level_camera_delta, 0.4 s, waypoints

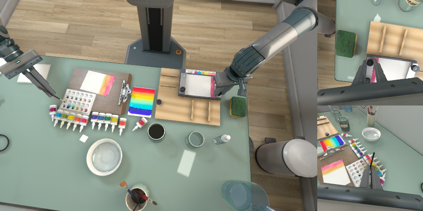R -456 629 267, 42 73 -53, -78 0 -62, 5. L 280 715 304, 0 100 0, -99 0 -17, 25. Base. Camera 770, -1 95 32, 100 1 0

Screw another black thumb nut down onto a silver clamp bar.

R500500500501500501495 L500500500500522500510 B500500500
